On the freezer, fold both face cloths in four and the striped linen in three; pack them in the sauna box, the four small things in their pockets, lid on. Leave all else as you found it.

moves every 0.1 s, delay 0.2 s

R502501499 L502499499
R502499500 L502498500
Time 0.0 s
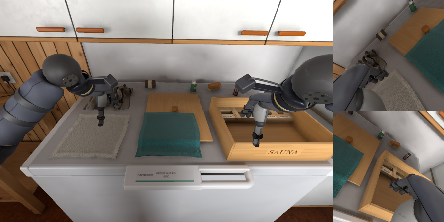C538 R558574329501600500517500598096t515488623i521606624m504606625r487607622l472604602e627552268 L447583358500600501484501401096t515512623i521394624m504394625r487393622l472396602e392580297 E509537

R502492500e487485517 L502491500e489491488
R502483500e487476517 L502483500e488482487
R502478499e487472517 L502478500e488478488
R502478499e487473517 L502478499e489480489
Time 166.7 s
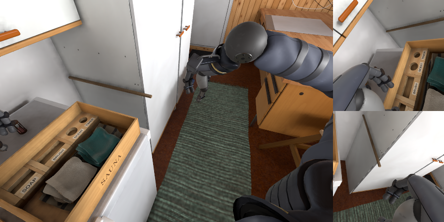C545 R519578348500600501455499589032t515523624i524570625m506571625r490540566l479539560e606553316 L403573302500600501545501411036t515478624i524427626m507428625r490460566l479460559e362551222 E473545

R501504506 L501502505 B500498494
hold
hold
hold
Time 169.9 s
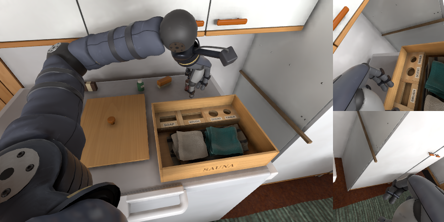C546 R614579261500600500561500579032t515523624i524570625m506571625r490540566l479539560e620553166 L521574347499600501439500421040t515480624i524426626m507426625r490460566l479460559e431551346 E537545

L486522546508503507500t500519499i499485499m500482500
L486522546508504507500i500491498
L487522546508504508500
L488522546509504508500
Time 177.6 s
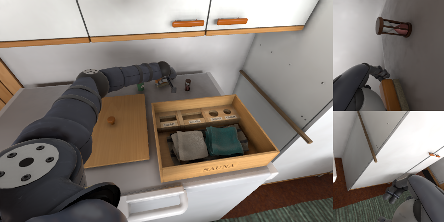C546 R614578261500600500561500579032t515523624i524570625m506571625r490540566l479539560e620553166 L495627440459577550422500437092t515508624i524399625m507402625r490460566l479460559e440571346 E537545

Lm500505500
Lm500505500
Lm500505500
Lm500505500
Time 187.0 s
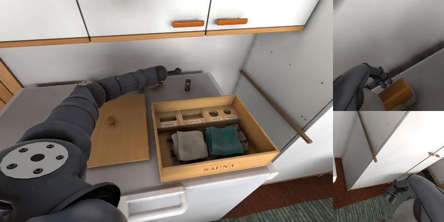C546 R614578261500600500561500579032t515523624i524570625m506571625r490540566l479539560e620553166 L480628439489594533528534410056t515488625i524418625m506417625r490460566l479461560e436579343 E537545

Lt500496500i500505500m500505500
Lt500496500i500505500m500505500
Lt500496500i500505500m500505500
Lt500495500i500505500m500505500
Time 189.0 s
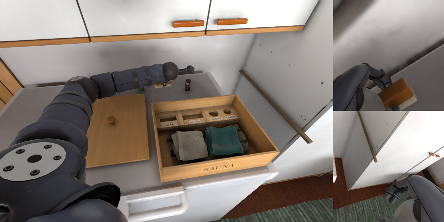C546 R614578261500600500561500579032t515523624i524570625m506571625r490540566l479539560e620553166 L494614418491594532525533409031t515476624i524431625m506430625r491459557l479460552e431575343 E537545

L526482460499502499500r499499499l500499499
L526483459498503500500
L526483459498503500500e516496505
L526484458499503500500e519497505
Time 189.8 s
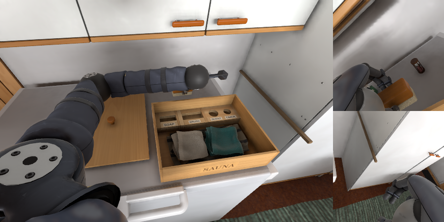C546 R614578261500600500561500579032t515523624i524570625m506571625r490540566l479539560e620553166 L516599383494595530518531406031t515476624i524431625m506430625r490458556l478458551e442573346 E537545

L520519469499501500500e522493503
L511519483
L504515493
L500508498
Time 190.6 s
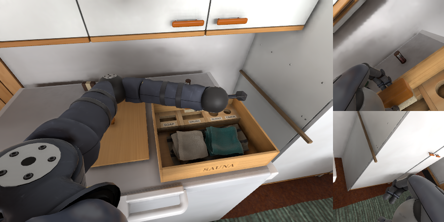C546 R614578261500600500561500579032t515523624i524570625m506571625r490540566l479539560e620553166 L527607367495596528515529405031t515476624i524431625m506430625r490458556l478458551e454575347 E537545

L499513496511500496500
L498515496512501496500
L497514496512501496500
L498512498508500497500
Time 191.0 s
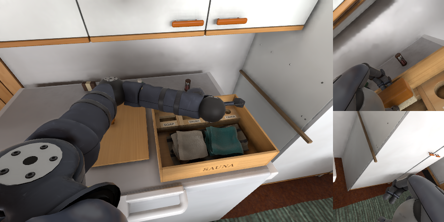C546 R614578261500600500561500579032t515523624i524570625m506571625r490540566l479539560e620553166 L526611367498592538516538409031t515476624i524431625m506430625r490458556l478458551e453577346 E537545

L499511499
L499510499
L499509498e501499500
L498505497
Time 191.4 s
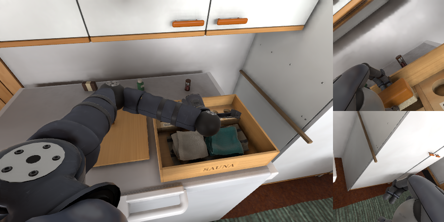C546 R614578261500600500561500579032t515523624i524570625m506571625r490540566l479539560e620553166 L526616366502588547517546413031t515476624i524431625m506430625r490458556l478458551e453581345 E537545

L496502496
L497503497499500501500
L499503500498500501500
L501505502
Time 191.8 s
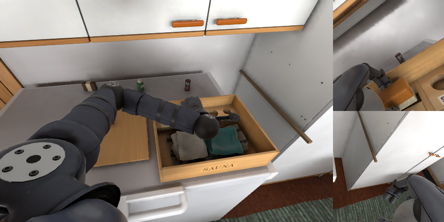C546 R614579261500600500561500579032t515523624i524570625m506571625r490540566l479539560e620553166 L525618365501589546517546413031t515476624i524431625m506430625r490458556l478458551e452581345 E537545

L501507503
L501505501
L500502500
hold
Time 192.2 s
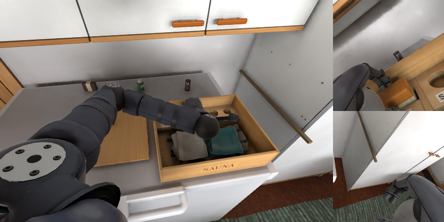C546 R614578261500600500561500579032t515523624i524570625m506571625r490540566l479539560e620553166 L526620366501589545517544412031t515476624i524431625m506430625r490458556l478458551e453582345 E537545

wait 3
Lt501491498i499505499m500504499
Lt500501500i500501500m500501500
Lt500501500i500499500m500499500
Lt500503500i500497500m500497500
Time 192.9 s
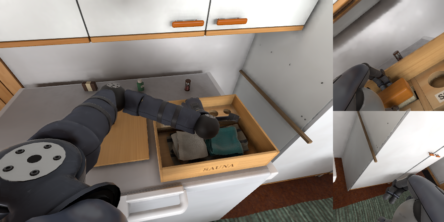C546 R614579261500600500561500579032t515523624i524570625m506571625r490540566l479539560e620553166 L526620366501589545517544412031t515476624i524430625m506430625r490458556l478458551e453582345 E537545

Lt500504500i500496500m500496500
hold
Lt500505501
hold
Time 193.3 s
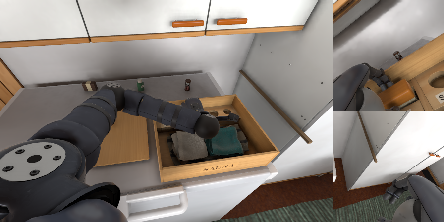C546 R614578261500600500561500579032t515523624i524570625m506571625r490540566l479539560e620553166 L526620366501589545517544412036t516477624i524427626m506427625r490458556l478458551e453582345 E537545

L500497500497500501500t500506501
L500488500491500503500
L500476501489500504500m500501500
L500465502491500503500t500499500r500500503l500501503
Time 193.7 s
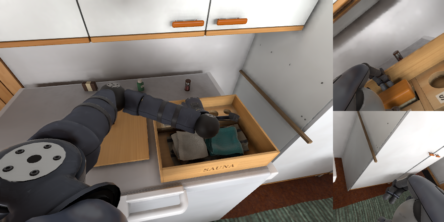C546 R614578261500600500561500579032t515523624i524570625m506571625r490540566l479539560e620553166 L526619366500590543516543411040t516480625i524425626m506425625r490458556l478458551e453582345 E537545

L500464513494500499500m500500499r500501504e496477506
L499472533497500495500m500499500r501503505l501502506
L498482548500500492500r500501505l501501503
L498490553500501491500r500500504l500500503
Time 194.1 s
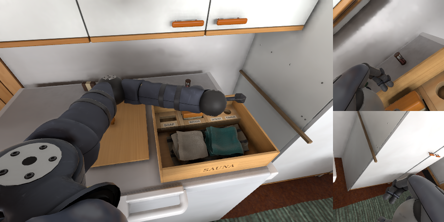C546 R614579261500600500561500579032t515523624i524570625m506571625r490540566l479539560e620553166 L526606368497595531515531406042t516482625i524425626m506426625r490458559l478459553e452574347 E537545

L497497554500501491500r500499503l500500502
L498504554501500492500t499500500r500500502e491496500
L499511553501500492500r500500502
L499514552501500493500l501500501
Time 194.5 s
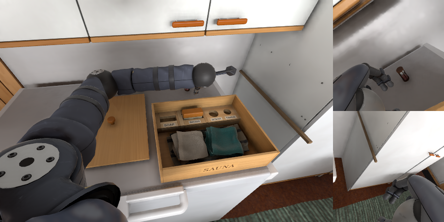C546 R614579261500600500561500579032t515523624i524570625m506571625r490540566l479539560e620553166 L527601390509595529518527405042t516482625i524425626m506425625r490460564l478460557e446571347 E537545

L499517551501500494500
L500517551501500495500
L499515544501500497500l500501501
L499511532
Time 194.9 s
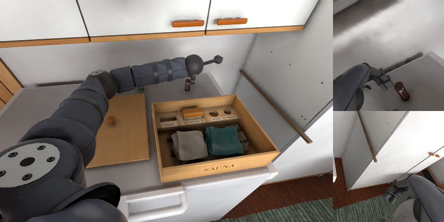C546 R614578261500600500561500579032t515523624i524570625m506571625r490540566l479539560e620553166 L527606414518594529521525405042t515482625i524425626m506425625r490460566l479460559e447572347 E537545

L499507519501500499500
L500503507
hold
hold
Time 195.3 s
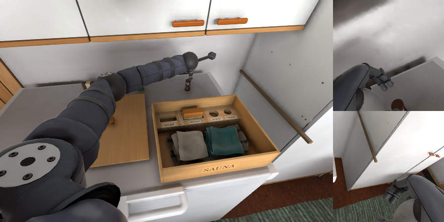C546 R614578261500600500561500579032t515523624i524570625m506571625r490540566l479539560e620553166 L527610429521593529521525405042t515482625i524425626m506425625r490460566l479461560e453573347 E537545

hold
hold
hold
L499502500
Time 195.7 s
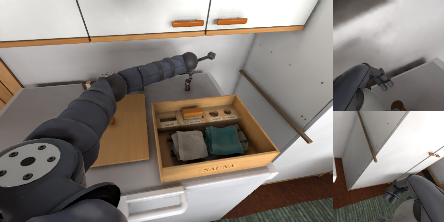C546 R614578261500600500561500579032t515523624i524570625m506571625r490540566l479539560e620553166 L527610429521593529521525406042t515482625i524425626m506425625r490460566l479461560e453574347 E537545

hold
hold
hold
L500508498t500506500i500493500m500493500
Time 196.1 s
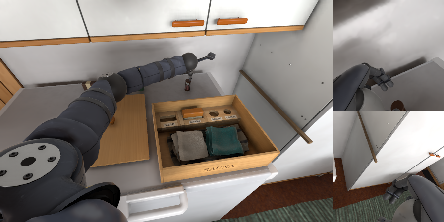C546 R614578261500600500561500579032t515523624i524570625m506571625r490540566l479539560e620553166 L527611429521593529521525406042t515482625i524425626m506425625r490460566l479461560e453574347 E537545

L500516497e501502500
L500521498m500495500
L500521499
L500519498
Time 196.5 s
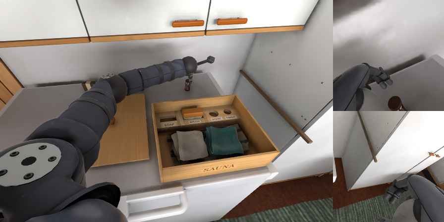C546 R614578261500600500561500579032t515523624i524570625m506571625r490540566l479539560e620553166 L527615429521593530521525406053t515487625i524419626m506419625r490460566l479461560e453575347 E537545

L499515499
L499508500
hold
hold
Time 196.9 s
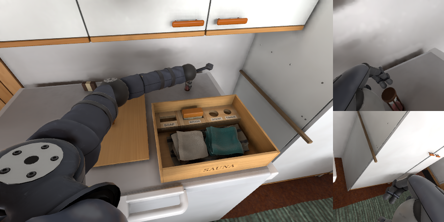C546 R614578261500600500561500579032t515523624i524570625m506571625r490540566l479539560e620553166 L527622429521593530521525406054t515488625i524418626m506418625r490460566l479461560e454578346 E537545

hold
hold
L499500499
hold
L499499499
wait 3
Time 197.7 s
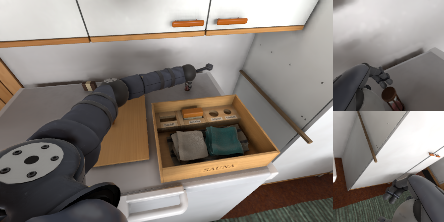C546 R614578261500600500561500579032t515523624i524570625m506571625r490540566l479539560e620553166 L527623429521593530521525406054t515488625i524418626m506418625r490460566l479461560e454578346 E537545

Lt500493500i500505500m500505500
hold
Li500505500m500505500
Lt500495500i500506500m500505500
Lt500496500i500506500m500505500
Lt500496500i500506500m500505500
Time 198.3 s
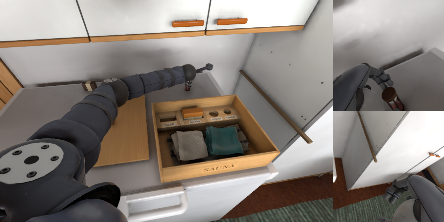C546 R614578261500600500561500579032t515523624i524570625m506571625r490540566l479539560e620553166 L527623429521593530521525406043t515481625i524423626m506423625r490460566l479461560e454578346 E537545

Lt500495500i500506500m500505500
Lt500495500i500506500m500505500
Lt500494500i500506500m500505500
Lt500499499i500501499m500505500
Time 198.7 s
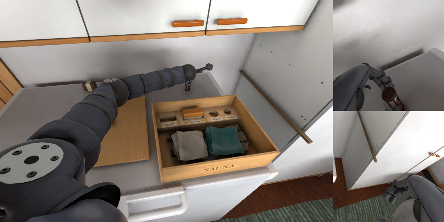C546 R614578261500600500561500579032t515523624i524570625m506571625r490540566l479539560e620553166 L527622429521593530521525406031t515476625i524431626m506429625r490460566l479461560e454578346 E537545

Lt500497499i499503499m500501500
Lt501490498i499506499m500502499r500500499l500500499
Lt502483496i499508498m500504498r500500497l501500497
Li499508498m500505498
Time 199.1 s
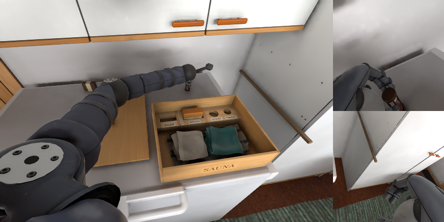C546 R614578261500600500561500579032t515523624i524570625m506571625r490540566l479539560e620553166 L527622429521593530521525406028t515476625i524433625m506434626r490460566l479461560e454578346 E537545

Lt501486497r500500497l501499497
Li498509498r500500497l501500497
L500495498t502486496m500506498r500500497l500500498
L502485496r500500497l500500498
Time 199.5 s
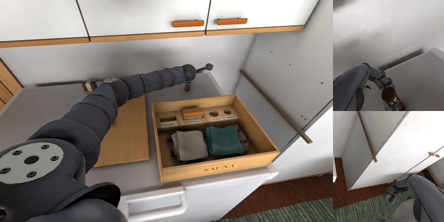C546 R614578261500600500561500579032t515523624i524570625m506571625r490540566l479539560e620553166 L527623429521593529521525406025t515474625i524434626m506433625r490460563l479461556e454578346 E537545

L508478488500499500500
L517476474499497500500r500499497l500499498
L525475465499496500500e512490502
L528475463499496500500t502484496l500499498e516489502
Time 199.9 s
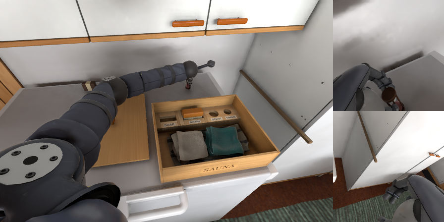C546 R614578261500600500561500579032t515523624i524570625m506571625r490540566l479539560e620553166 L529617426521593529522525406025t514474624i524434626m507434625r490460559l479461554e454576346 E537545

L528476462499496500500t503483495i499509497m499506497r499499499l500499499e519491501
L527477462499496500500t503481495i499510497m499507497e522492500
L526476463499496500500r500499499l500499499e525491499
L526478462499496500500r500499499e528491498
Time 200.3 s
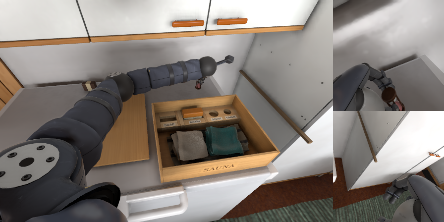C546 R614578261500600500561500579032t515523624i524570625m506571625r490540566l479539560e620553166 L539607413520593529527524407025t514474624i524434626m507434625r490459557l479460552e460573347 E537545

L526480461499495500500e532491496
L527484460499494500500e535494493
L528491459499493500500e537496490
L528502459498492500500e538499487
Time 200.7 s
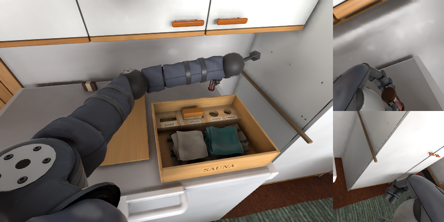C546 R614578261500600500561500579032t515523624i524570625m506571625r490540566l479539560e620553166 L552596394518594530534522409024t515473624i524434625m506434624r490458556l478458551e472570346 E537545

L524514465498494500500
L518527475499496500500
L510531486
L503527495
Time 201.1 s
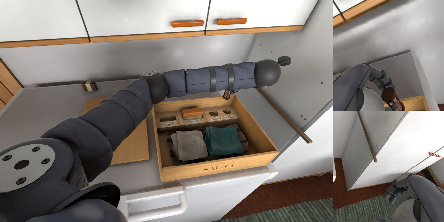C546 R613579261500600500561500579032t515523624i524570625m506571625r490540566l479539560e619553166 L564596377515594529543520412024t515473624i524434625m506434624r490458556l478458551e487570341 E537545

L499518500500500499500
hold
hold
L499500499
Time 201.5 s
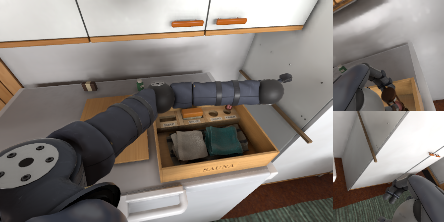C546 R613578261500600500561500579032t515523624i524570625m506571625r490540566l479539560e620553166 L567607373515594530545520413024t515473624i524434625m506434624r490458556l478458551e491576338 E537545

hold
L499501498504500500500
L499502494510500501500
L500504491515500502500
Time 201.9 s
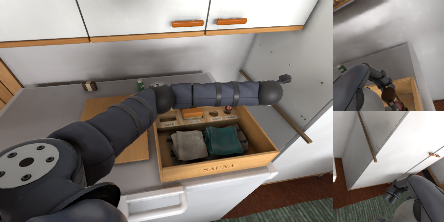C546 R614578261500600500561500579032t515523624i524570625m506571625r490540566l479539560e620553166 L567608373515594530545520413024t515473624i524434625m506434624r490458556l478458551e491577338 E537545

L500504491516500502500
L500504493513500501500e506500497
L500507496
L499509499
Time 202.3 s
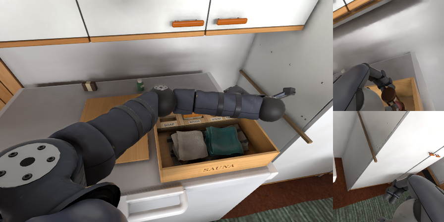C546 R614578261500600500561500579032t515523624i524570625m506571625r490540566l479539560e620553166 L568609371513587547544538419024t515473624i524434625m506434624r490458556l478458551e492579336 E537545

L498510501
L498507499
L499504495
L499502496497500500500
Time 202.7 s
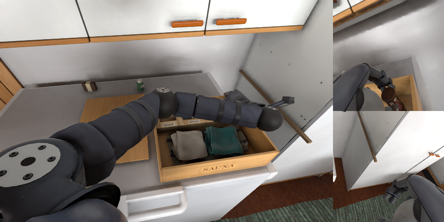C546 R613579261500600500561500579032t515523624i524570625m506571625r490540566l479539560e620553166 L568612370513584552544542421024t515473624i524434625m506434624r490458556l478458551e492580336 E537545

L499501502491500499500
L498500507486500498500
L498501509485500497500
L497503508487500498500
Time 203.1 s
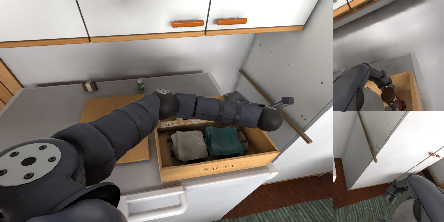C546 R614578261500600500561500579032t515523624i524570625m506571625r490540566l479539560e620553166 L568613369513586549544539419024t515473624i525434625m506434625r490458556l478458551e493580335 E537545

L497507507489500498500
L498507505492500498500
hold
hold
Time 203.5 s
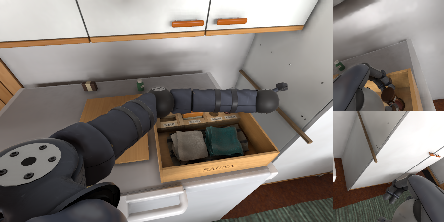C546 R614579261500600500561500579032t515523624i524570625m506571625r490540566l479539560e620553166 L567615372516595528546519413024t515473624i525434625m506434625r490458556l478458551e490580337 E537545

hold
L498501500
Lt501483495i498511497r500499500
hold
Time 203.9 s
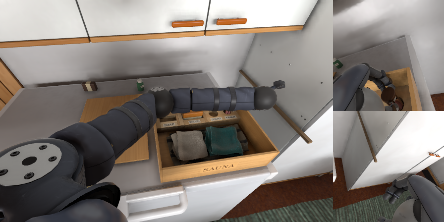C546 R614579261500600500561500579032t515523624i524570625m506571625r490540566l479539560e620553166 L567615373516595525545516412024t515473624i525434625m506434625r490458556l478458551e490580337 E537545

L497501501
hold
hold
hold
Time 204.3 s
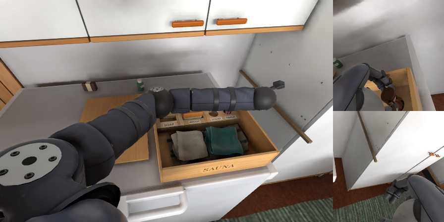C546 R614579261500600500561500579032t515523624i524570625m506571625r490540566l479539560e620553166 L567616373516595526545516412024t514473624i525435625m506434625r490457556l478458551e490580337 E537545

Lt501491498i499505499m500504499
Lt501500500i500501500m500501500
Lt500501500i500499500m500498500
Lt500502500i500497500m500497500
Lt500503500i500496500m500496500
Lt500504500i500494500m500495500r500501502l500501501
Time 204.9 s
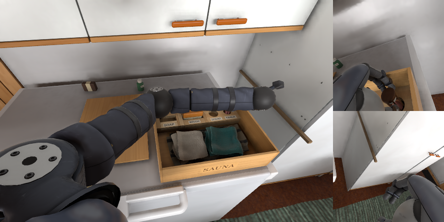C546 R614579261500600500561500579032t515523624i524570625m506571625r490540566l479539560e620553166 L567616373516595526545516412027t514475625i525434626m506433625r490457556l478458551e489580337 E537545

Li499496500m500498500r500500504l501502505
Lr500501504l500501504
Lr500501503l501502504
Lt501500500r500503504l500501504
